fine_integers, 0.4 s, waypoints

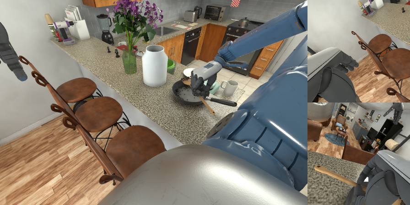R 333 -639 81, -6 30 -95, 39 88 25, 0, tips 25 55 154, 26 81 156, 9 64 89, -14 61 79, -31 59 72. L 695 -35 366, 0 0 -100, -100 0 0, 136, tips 21 15 175, 30 -149 177, 6 -149 178, -18 -150 173, -40 -147 146. Camera 115 -64 572, 51 -52 -69, -71 -70 0
33344,-63947,8141,-5860,-29373,-4335,0,2480,5495,15378,2586,8050,15591,892,6409,8870,-1434,6118,7940,-3120,5926,7206,69476,-3476,36563,22205,-22219,-53,13630,2148,1549,17529,2990,-14854,17695,569,-14907,17790,-1773,-14984,17264,-3982,-14712,14580

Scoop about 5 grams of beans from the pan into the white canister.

34045,-63342,9474,-6185,-29303,-4378,0,2490,6673,14703,2809,6933,14970,894,6357,8938,-1454,6151,7887,-3045,5877,7258,69443,-3426,36578,22206,-22215,-60,13630,2148,1549,17529,2989,-14854,17694,569,-14907,17790,-1773,-14983,17264,-3982,-14712,14580
